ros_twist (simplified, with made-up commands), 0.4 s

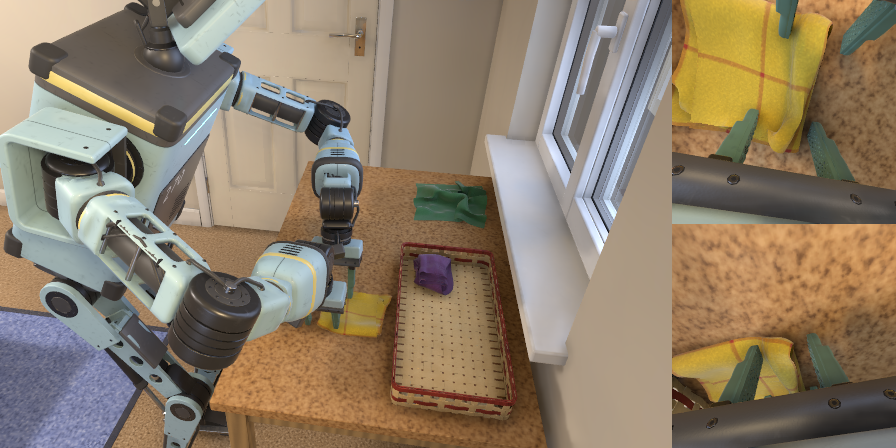R 419 -105 767, 6 25 -97, -100 6 -5, 50. L 434 -9 768, 5 -25 -97, -100 4 -6, 55. Base. Camera 544 -883 1561, -11 82 -57, 99 14 2

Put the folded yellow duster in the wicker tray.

right_twist: {linear: {x: 0.003, y: 0.003, z: -0.010}, angular: {x: 0.00, y: -0.01, z: 0.00}}
right_gripper: {position: 0.050}
left_twist: {linear: {x: 0.003, y: -0.002, z: -0.008}, angular: {x: 0.00, y: -0.01, z: 0.00}}
left_gripper: {position: 0.055}
cmd_vel: {linear: {x: 0.000, y: 0.000}, angular: {z: 0.000}}
